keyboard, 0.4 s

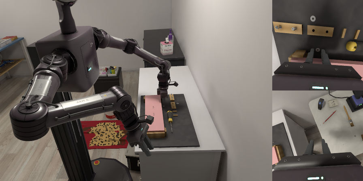R 8 640 610, 43 89 -15, -33 0 -94, 26. L 139 826 1233, 0 100 0, -4 0 -100, 25. Base. Camera 863, -4 50 87, 100 7 0

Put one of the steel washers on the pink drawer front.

L> a1 f15
